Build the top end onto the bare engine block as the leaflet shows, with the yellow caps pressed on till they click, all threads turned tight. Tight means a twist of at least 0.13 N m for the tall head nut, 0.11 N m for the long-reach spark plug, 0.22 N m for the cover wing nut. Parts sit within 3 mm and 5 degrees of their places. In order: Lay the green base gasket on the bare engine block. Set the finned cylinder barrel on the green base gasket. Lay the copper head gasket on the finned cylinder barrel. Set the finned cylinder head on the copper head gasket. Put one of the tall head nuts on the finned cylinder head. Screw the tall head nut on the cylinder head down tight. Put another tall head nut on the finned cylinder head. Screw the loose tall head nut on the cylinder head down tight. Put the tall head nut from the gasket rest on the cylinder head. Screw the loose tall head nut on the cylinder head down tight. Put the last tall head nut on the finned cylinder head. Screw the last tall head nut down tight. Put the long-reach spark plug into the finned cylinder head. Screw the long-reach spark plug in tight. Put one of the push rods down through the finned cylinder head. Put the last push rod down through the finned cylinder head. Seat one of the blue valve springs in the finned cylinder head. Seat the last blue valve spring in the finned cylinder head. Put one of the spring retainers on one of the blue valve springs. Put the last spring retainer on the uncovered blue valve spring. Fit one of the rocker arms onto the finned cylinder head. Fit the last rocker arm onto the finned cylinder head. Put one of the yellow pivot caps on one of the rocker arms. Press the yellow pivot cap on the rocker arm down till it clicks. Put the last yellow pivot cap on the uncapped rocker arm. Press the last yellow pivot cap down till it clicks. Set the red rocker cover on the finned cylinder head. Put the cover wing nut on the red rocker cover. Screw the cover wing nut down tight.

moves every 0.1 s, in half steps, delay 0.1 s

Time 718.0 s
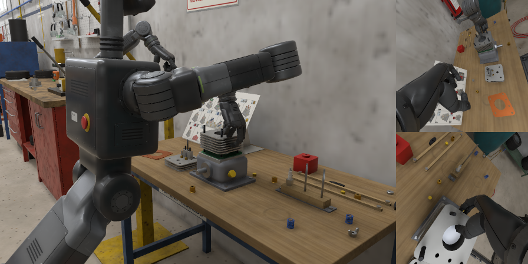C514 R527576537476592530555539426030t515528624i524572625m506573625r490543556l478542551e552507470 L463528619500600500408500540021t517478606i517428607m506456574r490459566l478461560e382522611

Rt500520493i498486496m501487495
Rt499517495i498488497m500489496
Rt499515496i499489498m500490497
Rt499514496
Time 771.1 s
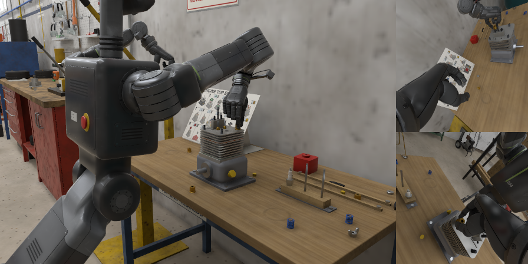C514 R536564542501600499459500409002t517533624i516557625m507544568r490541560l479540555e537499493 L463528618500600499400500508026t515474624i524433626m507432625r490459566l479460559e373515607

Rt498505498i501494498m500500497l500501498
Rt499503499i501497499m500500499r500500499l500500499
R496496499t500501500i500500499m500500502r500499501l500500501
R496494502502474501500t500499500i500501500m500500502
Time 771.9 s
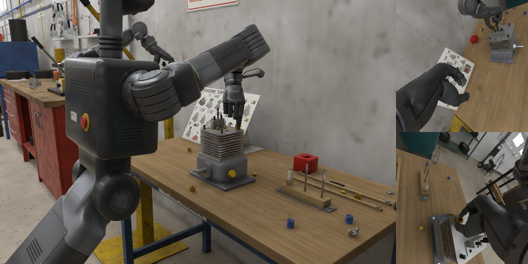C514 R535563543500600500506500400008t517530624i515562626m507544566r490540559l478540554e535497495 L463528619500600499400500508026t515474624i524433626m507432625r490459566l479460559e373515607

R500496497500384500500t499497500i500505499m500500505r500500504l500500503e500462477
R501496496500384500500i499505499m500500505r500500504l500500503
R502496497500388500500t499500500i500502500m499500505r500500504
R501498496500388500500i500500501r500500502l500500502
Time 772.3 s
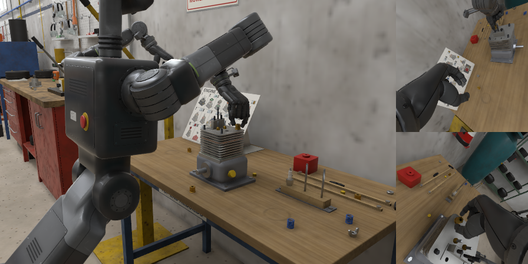C514 R535563543500600500577500436014t516527624i515567624m507544571r490540563l478540557e535490489 L463528618500600499400500508026t515474624i524433626m507432625r490459566l479460559e373514607

R500498497500388500500i500499501r500500502e526478435
R500498497500388500500m500500501
R500498497500390500500m500500501r500500501l501500501
R501498496502388501500t499504500i500495500r500500501l501499501
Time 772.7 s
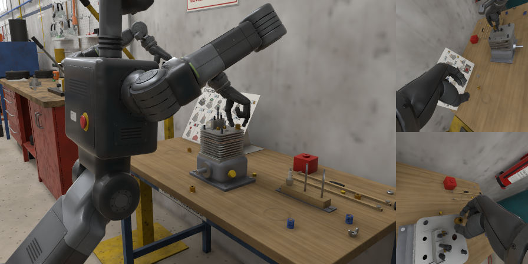C514 R535563543500600500598500519013t516527624i515567626m506543573r490540565l478540558e543486472 L463528618500600499400500508026t515474624i524433626m507432625r490459566l479460559e373515607

R501498496502386501500i500495500l501499501e538514396
R502500497501410498500i500494500
R501500498501454498500t500503500
R500502500500514500500i500496499
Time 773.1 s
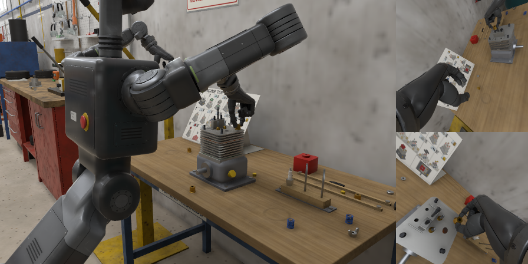C514 R535563542500600500571500571007t515531624i516562626m506544574r490540566l479539559e548488457 L463528618500600499400500508026t515474624i524433626m507432625r490459566l479460559e373514607

R498500499500572503500t501508498i501491497m500500498r500500498l500500499
R498500499502610501500t501514496i502486495m500500497r500500497l500500497
R498500499500624500500t503516494i503484494m500500497l501500497e456486609
R498498499498626499500t503516495m500500497r500500497
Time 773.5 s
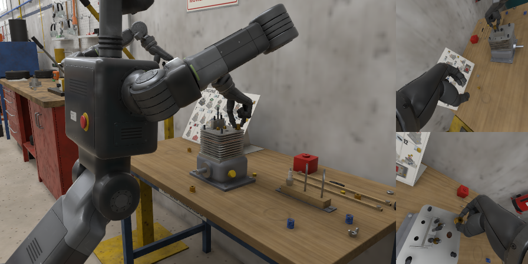C514 R535564543499600501596501527004t513532624i516559625m506544572r490540564l479539557e546487466 L463528619500600499400500508026t515474624i524433626m507432625r490459566l479460559e373515607

R500498497498626499500t504516495m500500497r500500497l501501498
R500498500500626500500m500500497l500500498
R500498500500626500500m500500497r500500497l500500498
R500498500500624500500t505515495m500500497l500500498e475530556
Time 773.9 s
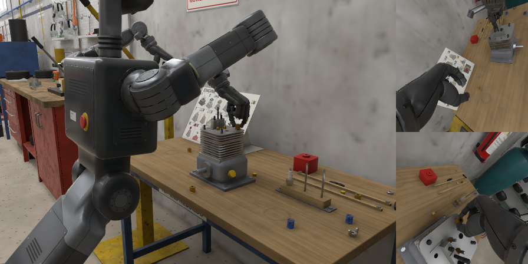C514 R535564543500600500583501444004t513533624i516560625m506544568r490540561l479540555e538489485 L463528618500600499400500508026t515474624i524433626m507432625r490459566l479460559e373514607

R500498500500626500500m500500497r500501497l500501498
R500498500500626500500
R502498501500628500500t505514496i502485495m500500497r500501498l500501498
R502498501500626500500
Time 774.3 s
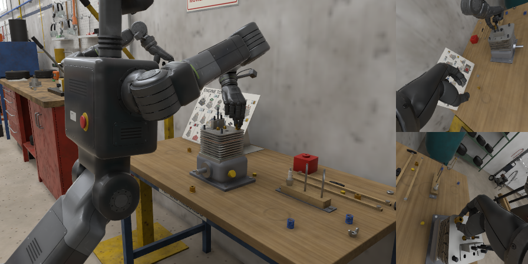C514 R534564543500600500511500401004t514534623i516560625m506544565r490541558l479540553e535496494 L463528618500600499400500508026t515474624i524433626m507432625r490459566l479460559e373514607

R503498500500626500500
R503498500500600500500t504512496m500501499r499501499l500501499e520514480
R503498500500554500500t504511497i502486495
Rt504510497i502487496r499501499
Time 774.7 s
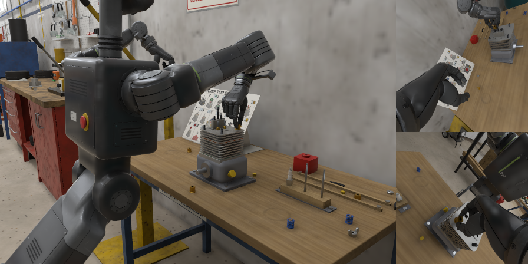C514 R534564543500600499440500420004t515534624i516561625m506545563r490541557l478541551e538501492 L463528618500600499400500508026t515474624i524433626m507432625r490459566l479460559e373515607

Rt503509497i501488496r500502499
Rt503508497
Rt502506498i501491497r500501500
R501496498t500502499i501497499r500499500
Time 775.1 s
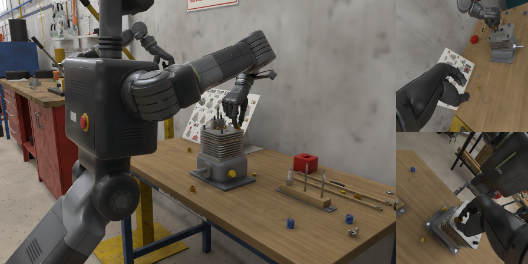C514 R534564543501600499438500422004t516534623i515561625m506545562r490543556l478542551e539501492 L463528618500600499400500508026t515474624i524433626m507432625r490459566l479460559e373515607

R501494498502494501500t499500500i501500500
R502496497502454501500t500499500i501501500
R501496498500412500500t500498500i500501500
R497496498501388498500t500497500i500501500
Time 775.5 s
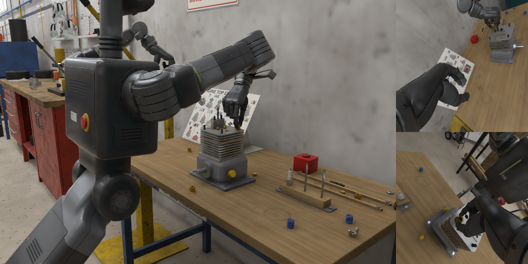C514 R535564543500600500455500411007t515533624i516564626m506545562r490542556l478542551e538501492 L463528618500600499400500508026t515474624i524433626m507432625r490459566l479460559e373515607

R497496498501384498500t500496500i500503499e480468510
R501498496500382500500
R501498496500382500500
R501498496500384500500m500499505r500499504l500500503
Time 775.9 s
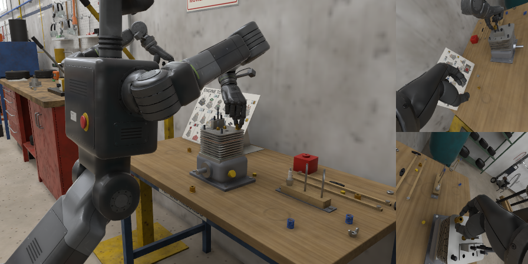C514 R535563543500600500535500406012t515529624i516567625m506545562r490542556l478542551e535495494 L463528619500600499400500508026t515474624i524433626m507432625r490459566l479460559e373515607

R501498496500384500500t500499501i499500501m500498507l500499503e510462460
R501498496500382500500t500498501m500499508r500499507l501498506
R501498496500384500500m500500503l500499503
R500498497500384500500m500500502r500499504l501498503
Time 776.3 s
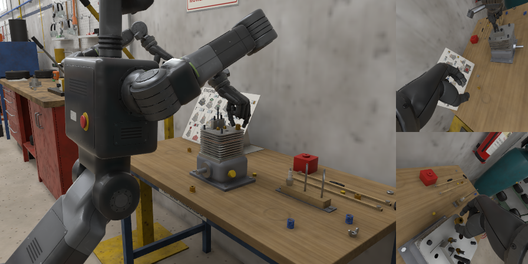C514 R535563543500600501593501463013t515527624i515568626m506543570r490541562l478540555e538488485 L463528618500600499400500508026t515474624i524433626m507432625r490459566l479460559e373514607

R500498497500384500500m500500502r500500502l501499503
R500498497500382500500m500499503r500500502e540504403
R501498496500384500500t500503500i500495500m500501503r500500502l500500502
R502498497500384500500t500505500i500493500
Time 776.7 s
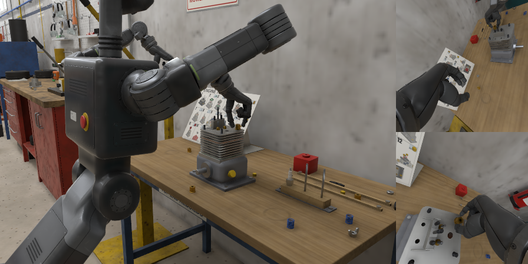C514 R535563543499600500590501543013t515527624i515567626m506543572r490540565l479539559e545487468 L463528618500600499400500508026t515474624i524433626m507432625r490459566l479460559e373514607

R502498497502392501500t500505500e528530409
R501498498503428500500t500502500i501496499m500500501
R501500498503474500500t500506498i501492497m500500499r500500499l500500499
R498502499499534502500t501510497i502489496m500500497r500500497l501500497
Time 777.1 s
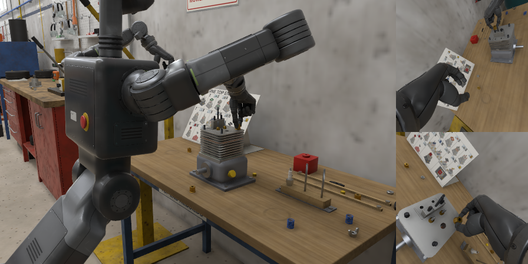C514 R535563543500600500548500587006t515531625i516561626m506544574r490540566l479539559e551492450 L463528618500600499400500508026t515474624i524433626m507432625r490459566l479460559e373514607

R500502497499582502500t501511497i502489497
R498500499500608500500t501514495i502485495m500500497r500500497l501501497e469470594
R500500497501612498500t503516495i502484494m500500497r500500497l501501497
R500500497500614500500t504514496i502485495m500500497r500500497
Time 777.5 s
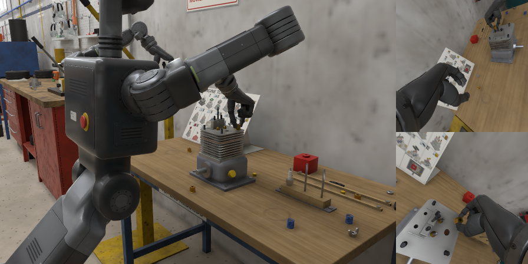C514 R535564543499600500587501549004t513533624i516559625m506544571r490540563l479539556e548489460 L463528619500600499400500508026t515474624i524433626m507432625r490459566l479460559e373515607

R500500497500614500500t504513496i502487495m500500497r500500497l500500498
R498500499500614500500t504512496i502488496m500500497r500500497l500500498e459504592
R498500499498614499500t505511497i502490497m500500497l500500498
R500500500498612499500t505510497m500500497r500501498l500501498
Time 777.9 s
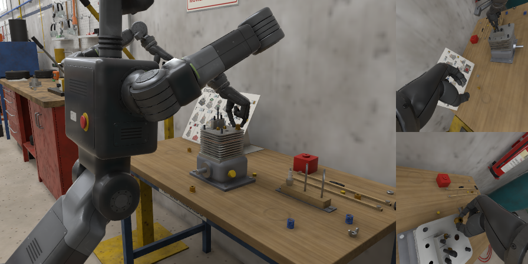C514 R535564543500600501596500474004t513532624i516559625m507544567r490540559l479540553e541488479 L463528618500600499400500508026t515474624i524433626m507432625r490459566l479460559e373515607

R500500500500614500500m500500497
R500500500500614500500t504509498i501490497
R500500500500616500500m500501498r499501499l500501499
R502500501500614500500t504508498i501491497e492534531
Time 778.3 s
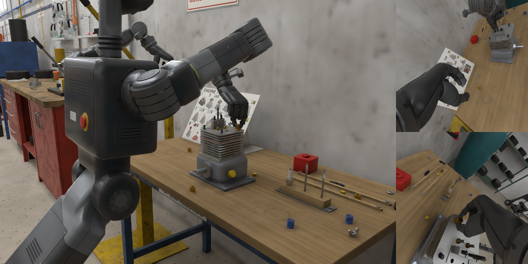C514 R535564543501600500550500413005t514533624i516560626m507544564r491541557l479541551e536493491 L463528618500600499400500508026t515474624i524433626m507432625r490459566l479460559e373515607

R502500501502614501500i501491497r499501499
R502500501502612501500t504506499i501492498r500502499
R502500501502608501500
R502500501500574500500
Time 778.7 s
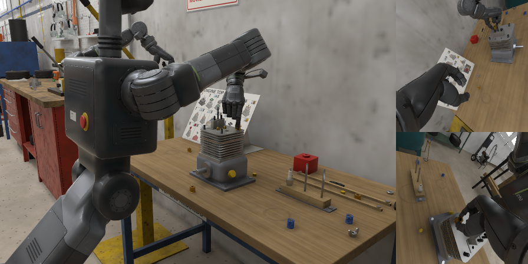C514 R535564543501600500474500403005t516533624i515561626m507545563r490542556l478542551e536500494 L463528618500600499400500508026t515474624i524433626m507432625r490459566l479460559e373514607

R501500498500534500500t502504499i501492498m500500501l500500501
Rt501502499i501493498m500499502r500500501
R500500500502502501500t501501499i501494498m500499503r500499502l500499502
Rt500500499i501495499m500499504r500499503l501499503
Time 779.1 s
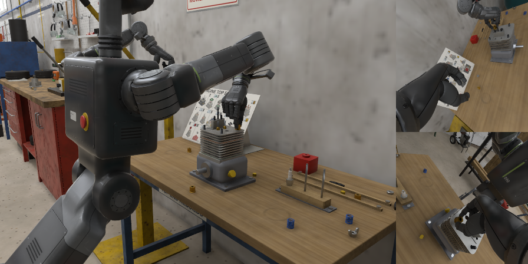C514 R535564543501600499452500412005t517533624i515561626m507544564r490543557l478541552e538502493 L463528618500600499400500508026t515474624i524433626m507432625r490459566l479460559e373514607

Rt500501500i500497499m500500501r500500501l500500501
R501498498t500501500i500499500m500500498r500501499l500501499
R501496498502480501500t500500501i500501500m500500498
R501496498502438501500t500498500i500501500m500500498r500500498e482482514
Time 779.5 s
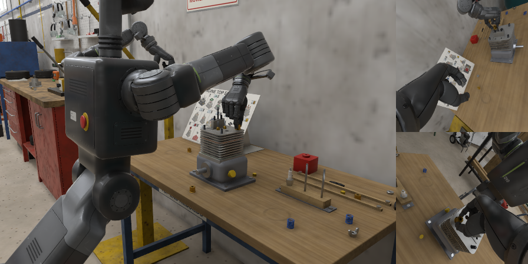C514 R535564543500600500453500412006t516533624i515563626m507544565r490543558l478542552e538502493 L463528618500600499400500508026t515474624i524433626m507432625r490459566l479460559e373514607

R498498499500402500500t500497500i500501500m500501499r500500499
R497498498498388499500t500496500i500502500
R498496496500388500500t500496500i500504499m500500502r500499502l501499502
R501496496500386500500t499497500m500500504l500499503
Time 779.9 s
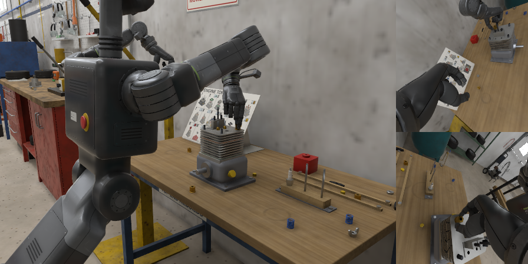C514 R535564543500600500518500402011t516529624i515566626m507545563r490543557l478542552e535498495 L463528619500600499400500508026t515474624i524433626m507432625r490459566l479460559e373515607

R502498494500386500500i500501499m500498507r500498506l501498505e506462469
R501498496500384500500m499500506r500499504l500499503
R501498496500386500500m499500503l500500503
R500498497500386500500i500499500m500500502r500500502l500500502
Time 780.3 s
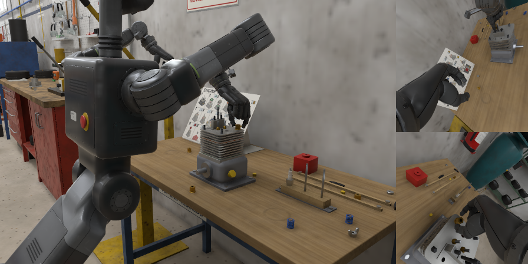C514 R535564543500600500583500445014t516527624i515568625m506544570r490541562l478540556e537490488 L463528618500600499400500508026t515474624i524433626m507432625r490459566l479460559e373514607

R500498497500386500500m500500502
R500498497500386500500r500500502
R501498496500386500500m500500502r500500502l501500501e538502406
R501498496500388500500m500500502
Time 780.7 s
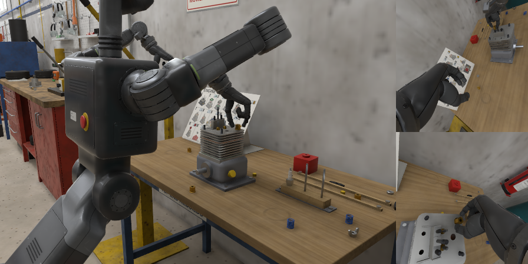C514 R535564543500600500598500522013t515527624i515567625m506544572r490541564l478540558e544488473 L463528618500600499400500508026t515474624i524433626m507432625r490459566l479460559e373514607

R501498496502386501500t500504500i500496500r500499502l500499501
R501498498502388501500e529530404
R504498498502406501500i500496500e513512430
R503500500500448500500t499503500i500496500e501496468
